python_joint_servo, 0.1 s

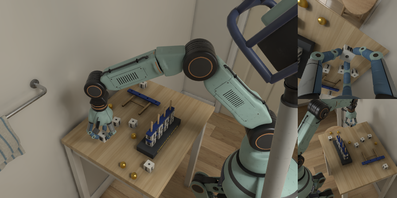R joints -20 29 77 -4 63 28, 529 192 106, 1 0 -100, 99 -11 1, 33, tips 0 -24 146, 22 11 146, -22 12 146. Torso joints 152. Base. Camera 100 727 880, 30 -69 -66, -91 -42 3
arm.servo_j([-0.349, 0.513, 1.340, -0.076, 1.095, 0.488])
arm.gripper.move(0.033)
arm.move_thumb(0.000, -0.024, 0.146)
arm.move_index(0.022, 0.011, 0.146)
arm.move_middle(-0.022, 0.012, 0.146)
torso.move(0.152)
base.move(0.000, 0.000, 0.000)

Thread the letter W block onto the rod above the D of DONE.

arm.servo_j([-0.345, 0.395, 1.408, -0.073, 1.145, 0.486])
arm.gripper.move(0.019)
arm.move_thumb(0.000, -0.022, 0.146)
arm.move_index(0.019, 0.010, 0.145)
arm.move_middle(-0.019, 0.010, 0.145)
